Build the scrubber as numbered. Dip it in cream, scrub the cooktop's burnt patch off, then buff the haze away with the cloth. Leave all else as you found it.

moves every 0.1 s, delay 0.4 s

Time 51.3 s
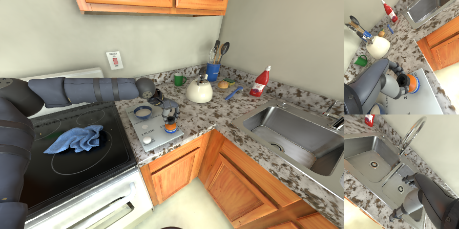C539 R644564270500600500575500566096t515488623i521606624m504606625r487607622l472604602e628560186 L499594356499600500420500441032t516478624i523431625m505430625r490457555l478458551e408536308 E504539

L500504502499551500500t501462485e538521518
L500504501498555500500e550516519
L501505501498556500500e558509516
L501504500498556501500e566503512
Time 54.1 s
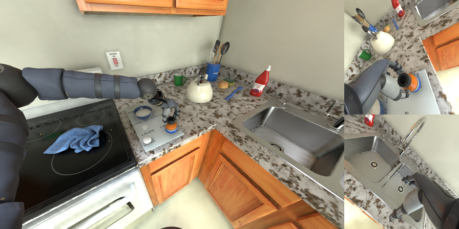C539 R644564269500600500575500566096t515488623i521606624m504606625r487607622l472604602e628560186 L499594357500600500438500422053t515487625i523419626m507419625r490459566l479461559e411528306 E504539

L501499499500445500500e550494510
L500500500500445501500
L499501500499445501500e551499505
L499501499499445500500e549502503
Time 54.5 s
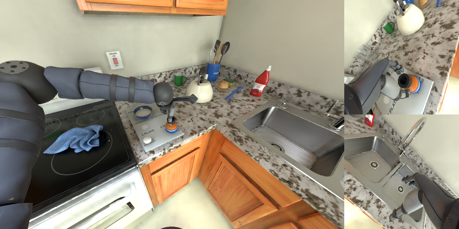C539 R645564269500600500575500566096t515488623i521606624m504606625r487607622l472604602e628560186 L499594357500600500502500400053t515487625i523419626m507419625r490459566l479460559e421528310 E504539

L500500499500446500500
L500500499499446500500
L500500499499446500500
L500500499500457500500t500495500i500505500m500505500e526516501
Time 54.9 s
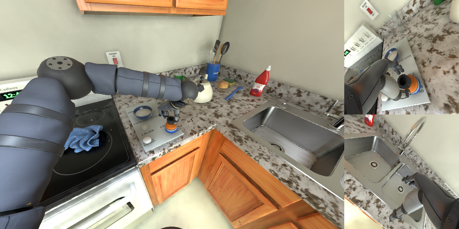C539 R644564269500600500575500566096t515488623i521606624m504606625r487607622l472604602e628560186 L499594357500600500575500433053t515487625i523419626m507419625r490459566l479460559e441526314 E504539

L500501500500476500500
L499500500500490500500t500495500i500505500m500505500e507500499
Lt500496500i500505500m500505500
Lt499500500i500505500m500505500
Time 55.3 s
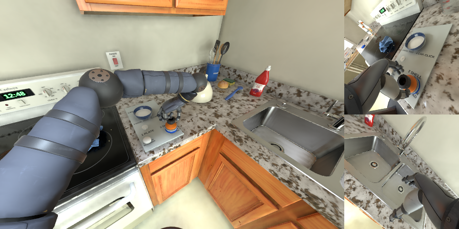C539 R644564269500600500575500566096t515488623i521606624m504606625r487607622l472604602e628560186 L499594357500600500600500507053t515487625i523419626m507419625r490459566l479460559e458533315 E504539

Li500505500m500505500
Lt500502500i500506500m500505500
Li500506500m500505500
Li500503500m500500499
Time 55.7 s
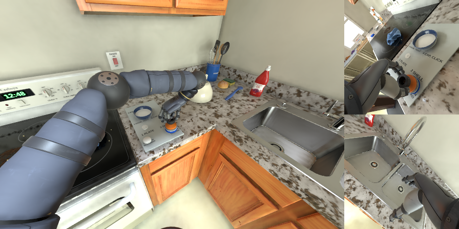C539 R644564269500600500575500566096t515488623i521606624m504606625r487607622l472604602e628560186 L499594357500600500598500522040t515482625i523426626m507426625r490459566l479460559e462535315 E504539

Lt501483497i500505498m500505498r500500499l500500499
Lt502468492i499511496m499511495r500500497l500500497
L500501500500512500500t504459486i498517494m499518493e493501502
L500501500500534500500t503462487i497518494r500500497l501500497
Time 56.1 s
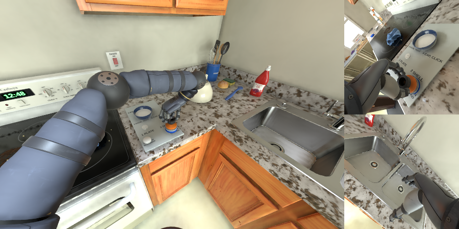C539 R644564269500600500575500566096t515488623i521606624m504606625r487607622l472604602e628560186 L499594357500600500598500521038t515485625i523432626m507431626r490459566l479460559e462535315 E504539

L499501500500550500500i497520494m500520493r500500497e472480498
L500501500500555500500l501499498
L500502500500555500500r500500497l500500498
L500503500500555500500
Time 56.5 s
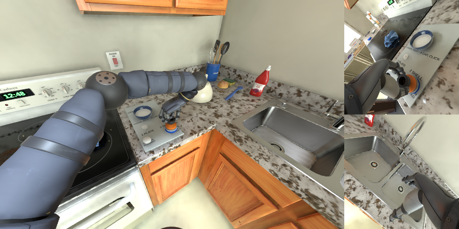C539 R644564269499600500575500566096t515488623i521606624m504606625r487607622l472604602e628560186 L499594357500600500600500508033t516480624i524432625m506431625r490459563l479460557e460535315 E504539

L500503500500556500500t503462486r500499497l500500498
L500504500499556500500
L500504500499555500500e450507493
L500505499499555500500r499499498l500499499e452510491
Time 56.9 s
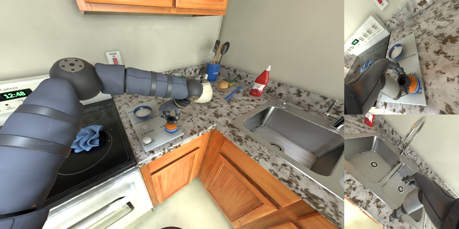C539 R644564269499600500575500566096t515488623i521606624m504606625r487607622l472604602e628560186 L499594357500600500574500433033t516480624i524433625m507432625r490459560l479460554e446527314 E504539

L499505499499552500500e457514491
L499505499499547499500e466516492
L499506499499543499500e474517494
L499505500499540499500e481519497
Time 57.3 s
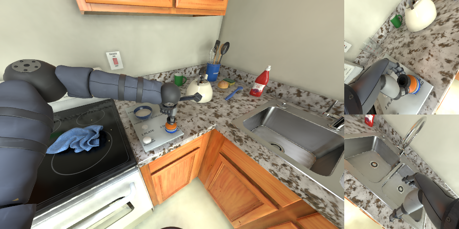C539 R644564270499600500575500566096t515488623i521606624m504606625r487607622l472604602e628560186 L500595357499600500500500400033t516480624i524432625m507432625r491459557l479460552e426527312 E504539

L499505500499538500500e489521501
L498505500499537500500e495521503
L498505500499538500500e501523506
L498505500499539500500e506526508
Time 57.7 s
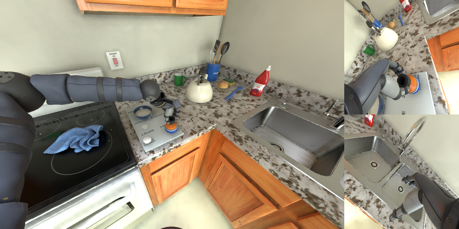C539 R644564269500600500575500566096t515488623i521606624m504606625r487607622l472604602e628560186 L500594357500600501435500424033t516480624i524432625m507431625r490458556l478459552e411533308 E504539

L498505500498540500500e516526512
L498505500498545501500e527524515
L498505500499551501500e537521516
L498505501499554501500t501463487m499519492r500499500l500499499e547514515
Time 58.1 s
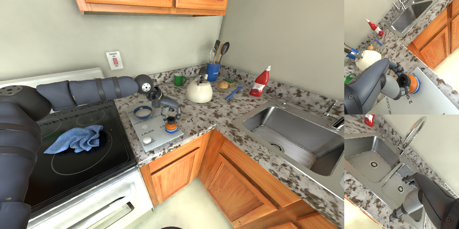C539 R644564270500600500575500566096t515488623i521606624m504606625r487607622l472604602e628560186 L500595357500600501404500471033t516480624i524432625m507431625r490458556l478459552e408541309 E504539

L498505501499555501500e557508514
L498505501499555501500e564502511
L498505501499552501500e564498506
L499503501499533502500
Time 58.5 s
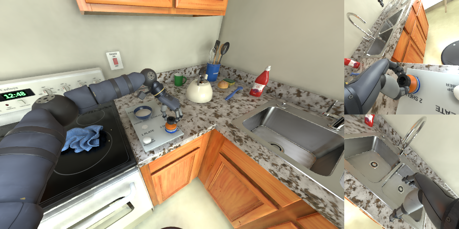C539 R644564270500600500575500566096t515488623i521606624m504606625r487607622l472604602e628560186 L500595356500600501408500539033t516480624i524432625m507431625r490458556l478459551e419550315 E504539

L499500501t501471492i498515496m499515495
L499500501499500501500t500490499i499505499m500505499
L499500500499497500500t500501500i500499500m500499500
L499500500500496500500t501501500i500498500m500498500
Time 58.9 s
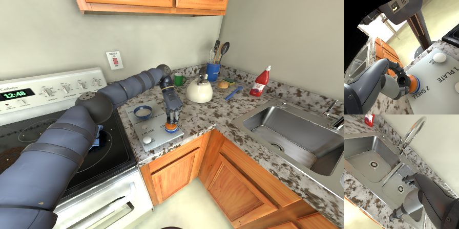C539 R644564270500600500575500566096t515488623i521606624m504606625r487607622l472604602e628560186 L499594356501600501461500592033t516480624i524432625m507432625r490457556l478458551e443550320 E504539

L500500500500493501500t501502500i500497500m500497500
L500500501500475501500t501503500i500496500m500496500
L500500501500456500500t500508500i499488500m500490500r500501502l500502504
L499500501500447499500t500506500i499490500r500502506l500501503e439500492
